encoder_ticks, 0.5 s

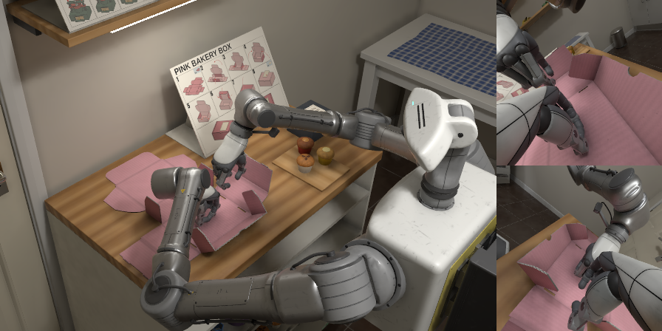R joints 57 36 -44 98 80 -82 -28, 644 -80 940, 3 -15 -99, 2 99 -14, 12, tips 16 30 122, 18 71 123, 6 46 79, -11 44 71. L joints 52 31 -47 91 80 -69 -34, 644 22 863, 1 -5 -100, -3 100 -5, 0, tips 19 -44 120, 21 -53 121, 7 -49 68, -11 -46 60. Torso joints 723. Base. Camera -237 875 2040, 51 -59 -62, -74 -67 3
2699,2462,1548,3160,2963,1110,1727,12,16,30,122,18,71,123,6,46,79,-11,44,71,2636,2399,1517,3086,2963,1267,1659,0,19,-44,120,21,-53,121,7,-49,68,-11,-46,60,723,0,0,2048

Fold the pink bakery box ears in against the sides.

2753,2407,1525,2978,2832,1239,1573,13,16,30,122,17,72,123,6,47,80,-11,43,70,2627,2396,1514,3079,2961,1274,1648,0,22,-70,108,25,-31,106,7,-48,68,-11,-46,61,722,0,0,2048
